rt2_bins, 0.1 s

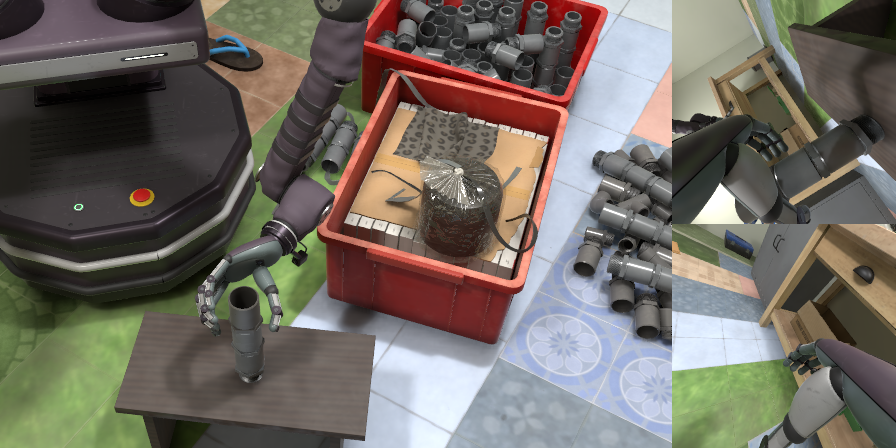R 686 -397 561, 0 0 -100, 100 0 0, 114, tips 15 -24 137, 21 109 141, 4 109 141, -13 110 136, -28 111 118. L 618 201 338, 97 -18 -16, 19 98 3, 76, tips 15 4 140, 21 -87 141, 4 -87 140, -13 -88 136, -28 -91 121. Camera 1445 136 1496, -65 17 -74, 23 97 2

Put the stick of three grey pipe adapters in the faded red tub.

0 128 128 128 128 128 128 0 128 128 128 128 128 128 128 128 128 128 128 128 128 128 128 128 127 117 126 125 134 84 128 128 128 128 128 128 128 128 128 128 128 128 128 128 128
